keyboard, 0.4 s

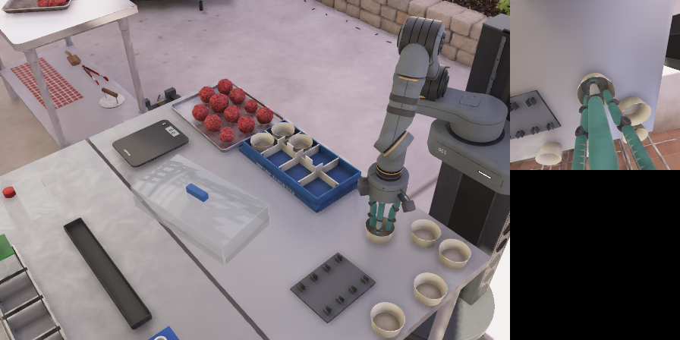R 291 1060 951, 1 100 0, 37 0 93, 37. Base. Camera 1092, -3 66 75, 100 5 0

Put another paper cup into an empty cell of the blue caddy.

> r32
